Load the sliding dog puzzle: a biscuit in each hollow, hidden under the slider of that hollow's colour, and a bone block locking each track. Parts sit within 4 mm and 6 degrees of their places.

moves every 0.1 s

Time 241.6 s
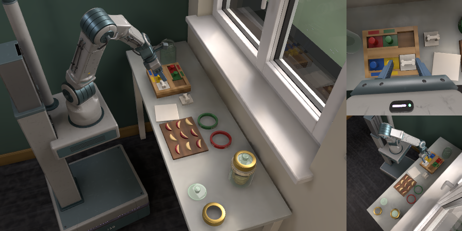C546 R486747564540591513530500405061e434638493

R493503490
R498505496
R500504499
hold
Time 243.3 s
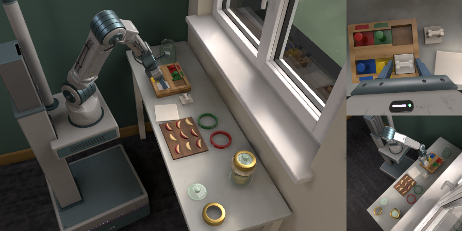C546 R487758561539591512529500404061e442642496

R500500500501500500479
hold
R500500499500500500500
hold
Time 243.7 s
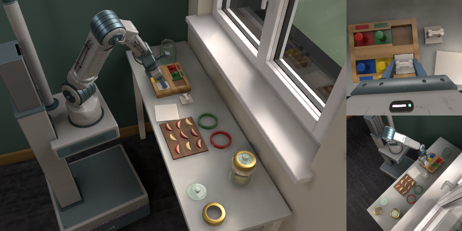C546 R487758561539591512529500404047e442642496

R500500500
R500500500500500500504
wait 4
R500497500
R500493500
R500487500
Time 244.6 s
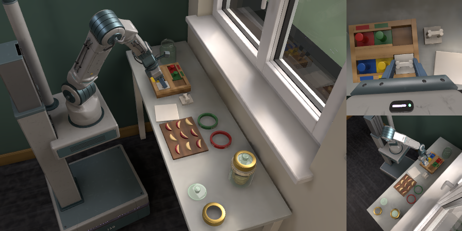C546 R487756561539591512529500404047e441641496

R501482500
R504479501e488496492
R510481503500500499500
R521489507501500498500
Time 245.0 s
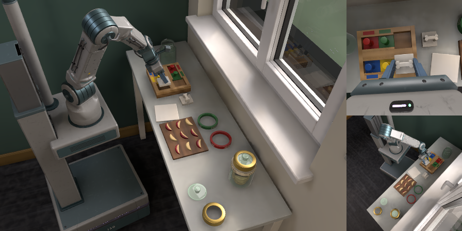C546 R489749561540591512529500404047e436639494

R530496510501500497500
R536500512501500496500
R536501511502500496500
R528504509501500496500e521512503
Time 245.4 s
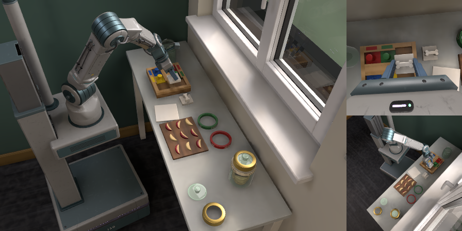C546 R502748566544589514529500404047e444643495

R518507505501500497500
R508508503
R503506501
R501504500
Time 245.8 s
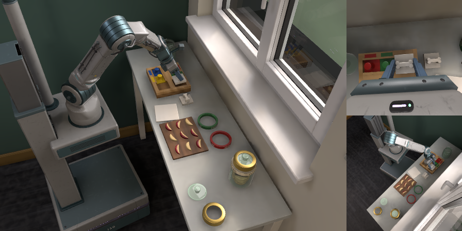C546 R507751567546588514529500404047e450646496

R500502500
hold
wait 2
R500501500
R499503501500501498500
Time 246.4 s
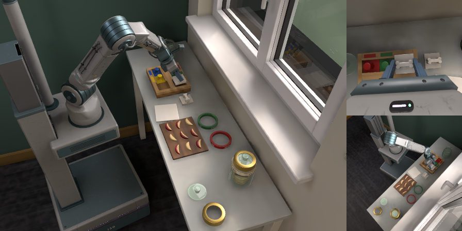C546 R507752567546588514529500404047e450647496

R499505501501501497500
R499505501
R500505500
R500504499
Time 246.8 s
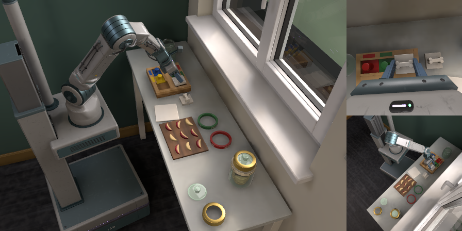C546 R507754568548586515528500404047e451647497

R499504499499500501500
R499504500499500502500
R500505500499500503500
R501505500499500504500
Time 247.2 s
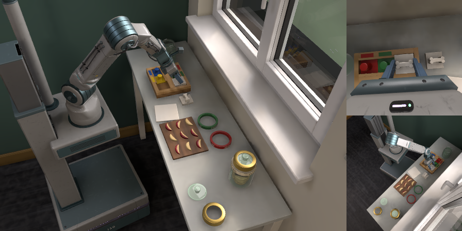C546 R507755568547587514528500404047e452648497

R501506500498500504500
R501506500499500504500
R500505501
R500505500500500501500
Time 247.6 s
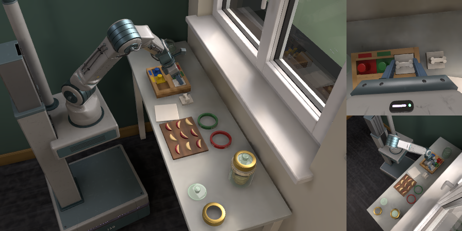C546 R507757568542590513528500404047e455650497

R500500500
hold
hold
hold
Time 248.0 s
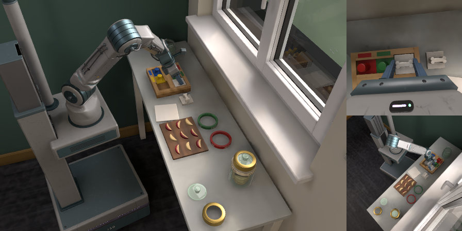C546 R507758568542590512529500404047e455650497

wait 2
R500499500500500500510
R500500500500500500509
R500500500
hold
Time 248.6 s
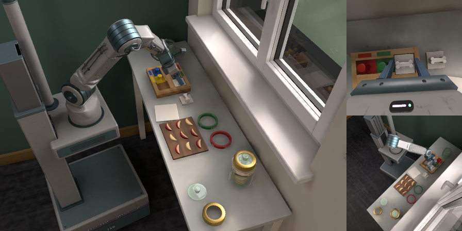C546 R507758568542590512528500404056e455650497

R500499500
R499495500
R498490499
R497484499
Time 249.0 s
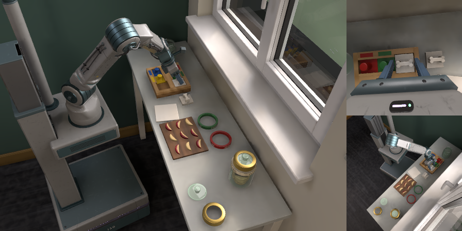C546 R507756568542590512528500404056e454649497

R496480499
R489481501
R480486504
R469493508500500501500
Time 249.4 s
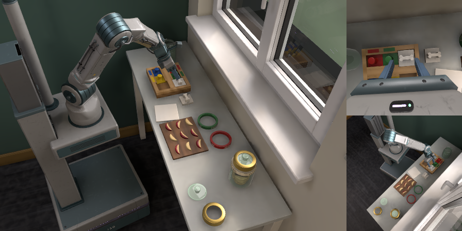C546 R501748568542590512528500404056e447644497

R462497510499500502480e484489508
R458499511e483489510
R458500510e482488511
R464500509500499501500e483489511
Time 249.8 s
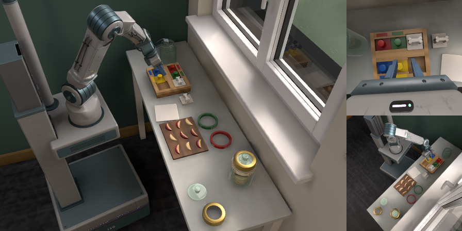C546 R486748572540591512528500404036e439639501

R472501507e488492509
R484503505
R493506504500500501500
R499505502
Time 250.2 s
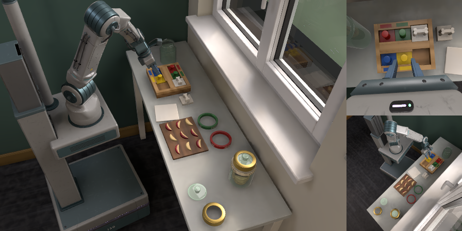C546 R478749575539591512529500404036e436637504

R501503501
hold
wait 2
R500500499
R500501500
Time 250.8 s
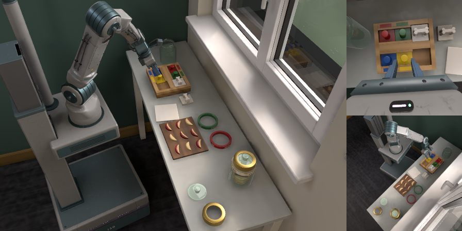C546 R478750575539591512529500404036e438638504

R502504500
R504508501
R506513502
R507516503
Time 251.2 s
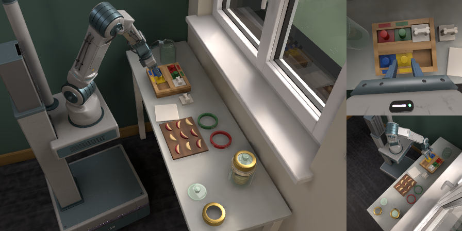C546 R479752575539591512529500404036e441639506

R507516502
R506513501
R503508501
R502503501
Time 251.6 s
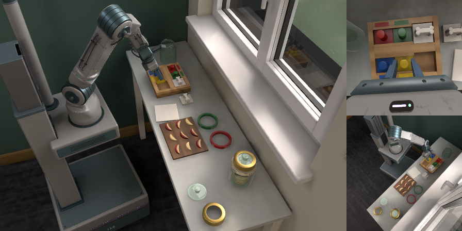C546 R482758576539591512529500404036e447643508

hold
R500500500
R500500500500500500482
hold
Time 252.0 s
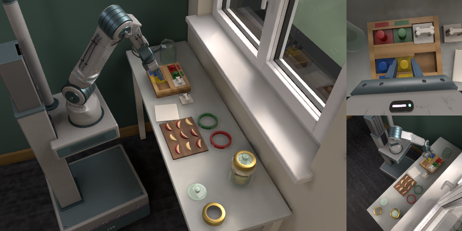C546 R482758576539591512529500404035e447643508

hold
hold
R500500499
R501500497
R502500493
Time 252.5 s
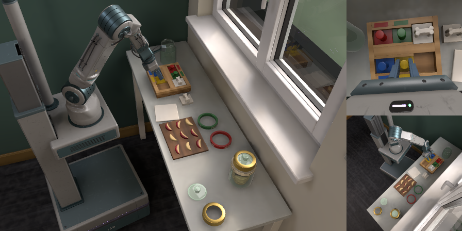C546 R482758576539591512529500404023e447643508

R504500486
R506500480
R507500477
R507500478e492497486
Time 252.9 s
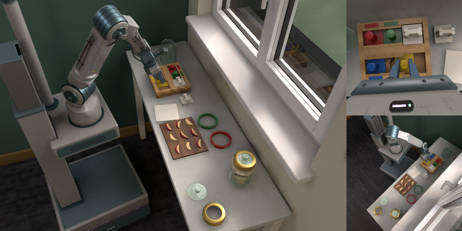C546 R484758569539591512529500404023e443641504

R505500482e494499488
R504500486
R502500492
R502500496
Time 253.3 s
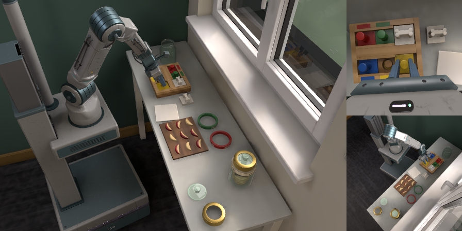C546 R486758563539591512529500404023e441640500

hold
hold
hold
R500500500500500500510
hold
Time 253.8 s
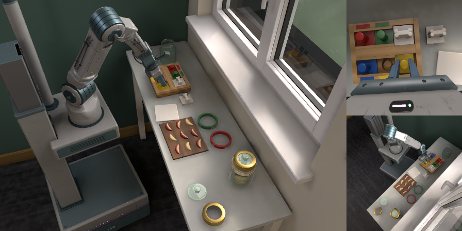C546 R486758562539591512529500404023e441640500

hold
hold
R499498500
R499494500
R498488499
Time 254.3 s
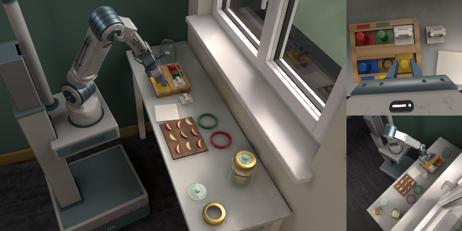C546 R486757562539591512529500404033e440640500

R498483499
R497483504
R496486512501500498500
R495491521501500497467
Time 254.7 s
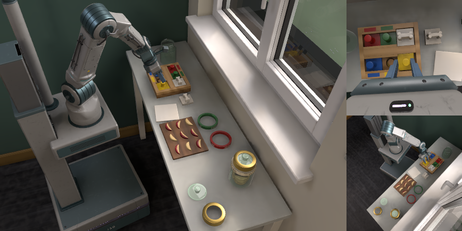C546 R485751564540591512529500404033e434637500

R494496527501500496500
R496504526501500496500
R497513521501500497500e521508516
R498520513501500498500e526512511
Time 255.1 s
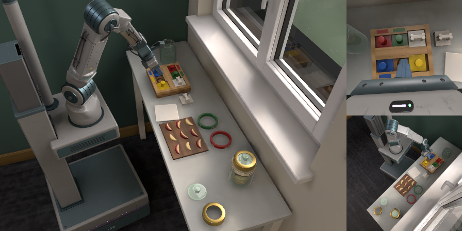C546 R483752574544589513529500404000e437638508

R500523505
R500520501
R500515500
R500509500
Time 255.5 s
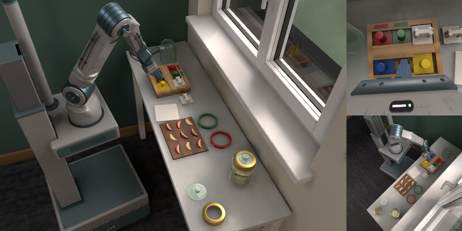C546 R483760576545588514529500404000e446642510

R499505500
hold
hold
hold
R501501499
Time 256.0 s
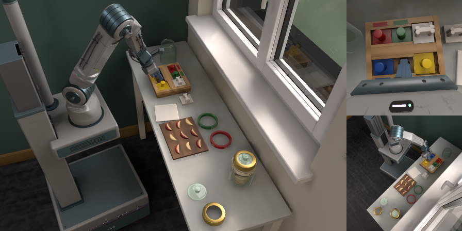C546 R483762576545588514529500404000e448643511

R501503500
R500504500
R500503500
hold
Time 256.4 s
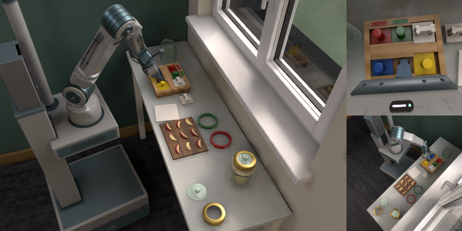C546 R483763575545588514529500404000e449644511

R500501500
R500502500
R500500500
hold
hold
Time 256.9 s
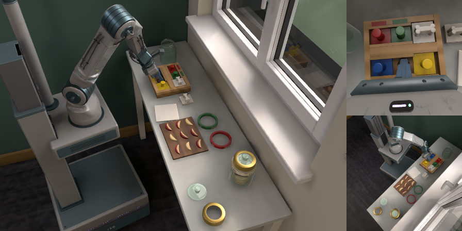C546 R483763575545588514529500404000e449644511

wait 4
R500501500
hold
hold
R499501500
R498501500
R497501500
R497501500
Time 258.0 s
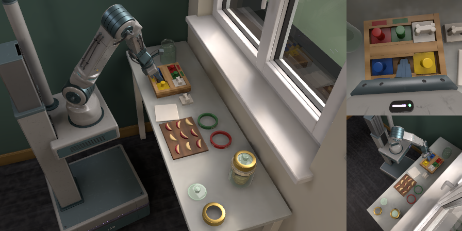C546 R483763575545588514529500404000e449644511

hold
hold
hold
R500498500
R500493500
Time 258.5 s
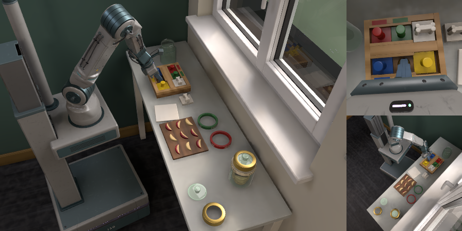C546 R482762575545588514529500404000e448644511

R500485500
R499478501
R497473503
R495473507500500501536
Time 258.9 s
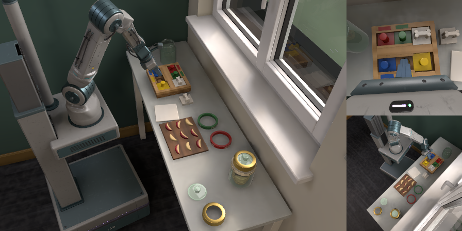C546 R481753576545588514529500404000e439638510

R489480516e487493502
R483488523499500502500e500500507
R481495525499500502500e507503511
R483497523499500502500
